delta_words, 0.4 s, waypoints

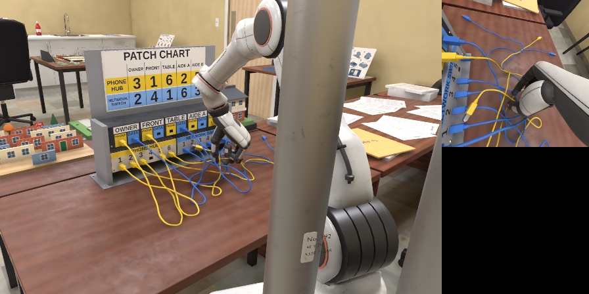R 15 450 1057, -32 94 15, 94 30 15, 6, tips 22 47 177, 22 86 178, 9 62 106, -14 57 94, -31 56 85. Base. Camera 508, 1 36 93, 100 -2 0

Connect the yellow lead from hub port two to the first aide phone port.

R left 1 down 10 tipaway 0 open 1t500501500i500501500m500500500r500501500l500500501
